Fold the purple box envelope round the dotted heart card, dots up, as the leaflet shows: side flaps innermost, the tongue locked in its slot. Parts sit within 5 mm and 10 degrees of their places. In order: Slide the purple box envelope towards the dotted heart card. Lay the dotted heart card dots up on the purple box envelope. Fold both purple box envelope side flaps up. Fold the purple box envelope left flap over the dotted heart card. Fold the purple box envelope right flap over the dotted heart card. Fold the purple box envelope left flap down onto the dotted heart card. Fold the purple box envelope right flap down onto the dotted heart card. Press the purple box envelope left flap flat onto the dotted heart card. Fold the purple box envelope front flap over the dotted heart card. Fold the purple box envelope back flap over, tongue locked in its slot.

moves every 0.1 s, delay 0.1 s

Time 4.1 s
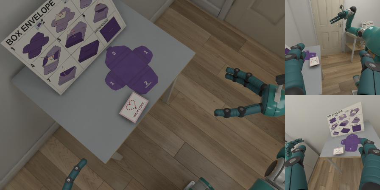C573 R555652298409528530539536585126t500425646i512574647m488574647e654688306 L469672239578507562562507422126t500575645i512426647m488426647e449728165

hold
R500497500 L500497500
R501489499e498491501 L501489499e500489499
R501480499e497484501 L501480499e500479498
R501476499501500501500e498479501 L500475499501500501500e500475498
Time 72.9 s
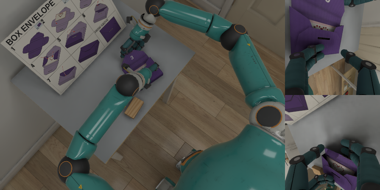C573 R483728364454580462560560553040t500471646i512528646m488529647e580687360 L508725339534581548560442556040t500529645i512472647m488472647e448689249

R506489493498498502500
R507490492498497502500m500499500
R508491491498497502500 Lm500478501
R508491490496497501500m500499500
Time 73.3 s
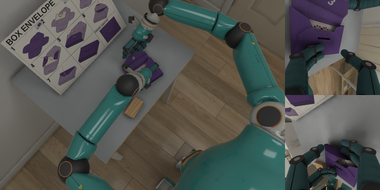C573 R486723361453578459557562554039t500471646i512528646m488528646e584686361 L508725339534581548560442556040t500529645i512472647m488472647e448689249

R509491489494497499500
R508495490492497497500 Lm500478502
R506500492490497496500
R505504494489497495500m500499500
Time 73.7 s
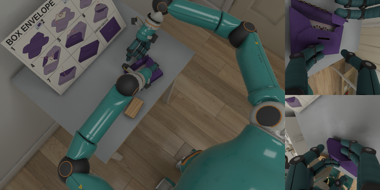C573 R490719356456575451555566551039t500471646i512528646m488528646e586686361 L508725340534581548560442556040t500529645i512472647m488472646e448689249

R504506495488498495500
R503508496489498495500 L498507501496500497500
R502508497490499494500 L497505502493500495500
R501506497490500492500 L498505500495500497500
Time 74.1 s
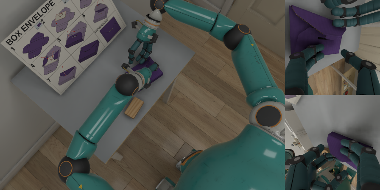C573 R492721353463568437558570542038t500471646i512528646m488526646e582689360 L508725340535581546559442557040t500529645i512472647m488472646e448689250

R502504497491500492500m500502501 L500506498
R501503498494500495500m500503501 L500506497m500480502
R500504500m500504501 L501506497m500481502
hold
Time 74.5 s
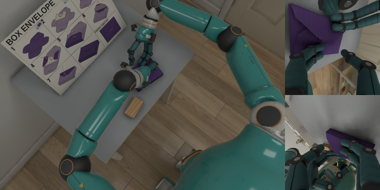C573 R493722352470563429565568533038t500471646i512527646m488525646e577690359 L508725340537582543557443559040t500529645i512472647m488471647e449689251

Rm500504501 L500506498
Ri500502501m500505501 Lm500482502
hold
Ri500503501m500506501 Lm500483502
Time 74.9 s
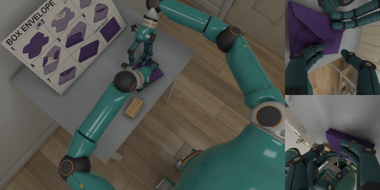C573 R493723352470563428565568533037t500471646i512526646m488525646e576690359 L508725339537582543557443559041t500529645i512472647m488470647e448689250

hold
R500503500501500501500i500503501m500506501 Lm500484502
R501503498506500505500i500504501m500506501
R503504497512500508500m500506501 Lm500485502
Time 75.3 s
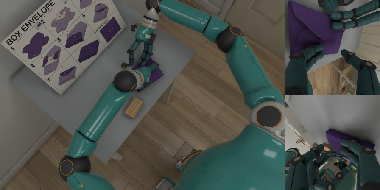C573 R493723352470563429565568533038t500471646i512526646m488526646e577690359 L508725339537582543557443559041t500529645i512472647m488470647e448689250

R504504496513500509500m500506501
R504504496511500509500i500505502e524498503
R502504498506500505500 Lm500486501
R501504499502500502500i500506502m500506501
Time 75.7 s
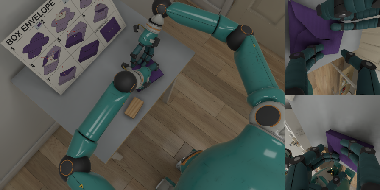C573 R494723350461570440556569545038t500471646i512526646m488527646e587689360 L508725339537582543557443559040t500529645i512472647m488470647e448689250

hold
Rm500506501 Lm500486502
Ri500507501 Lm500487502
Rm500506501 L498505501
